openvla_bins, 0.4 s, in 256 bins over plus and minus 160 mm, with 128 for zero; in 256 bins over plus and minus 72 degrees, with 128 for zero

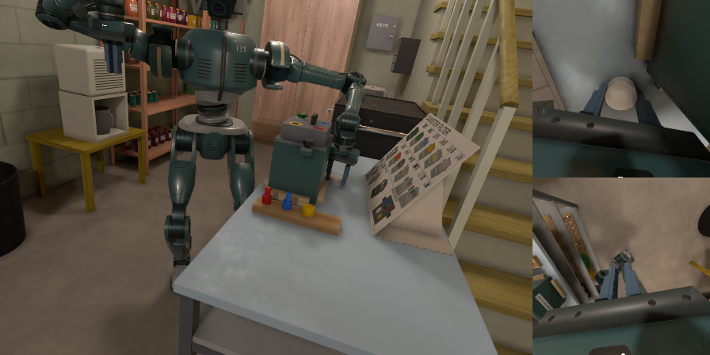R -421 -302 866, -13 91 39, -94 -23 23, 13. L 252 5 1130, -13 91 39, -86 -30 41, 48. Base. Camera 433, 13 -91 -39

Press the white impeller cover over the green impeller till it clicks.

128 128 128 128 128 128 30 129 119 124 128 128 128 85 128 128 128
